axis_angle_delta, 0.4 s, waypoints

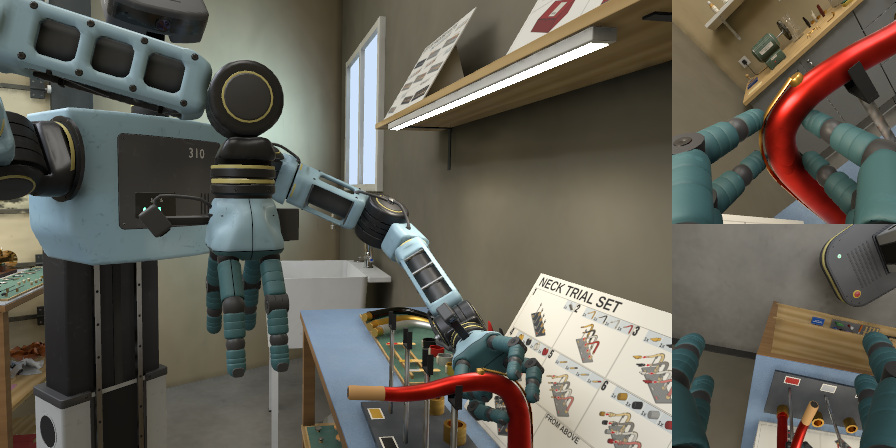R 467 -180 284, 0 0 -100, -84 54 0, 112, tips 19 -66 131, 19 66 131, -19 66 131, -19 -66 131. L 637 89 182, 60 -79 -10, -65 -41 -64, 25, tips 18 20 130, 19 -21 130, -19 -20 130, -19 22 130. Base. Camera 818 -515 427, -59 81 -7, 81 59 1

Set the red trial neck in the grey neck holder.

right position: -0.1 -0.1 0.0; rotation: -0.27 -0.96 -0.06 0.1
left position: -0.2 -0.2 -0.1; rotation: 0.73 -0.68 0.00 1.3; gripper: 1.0; thumb: 0.1 -2.3 -0.9; index: -0.1 4.0 -2.3; middle: -0.1 4.0 -2.5; ring: -0.1 -4.1 -2.5
base: 0.0 0.0 0.0
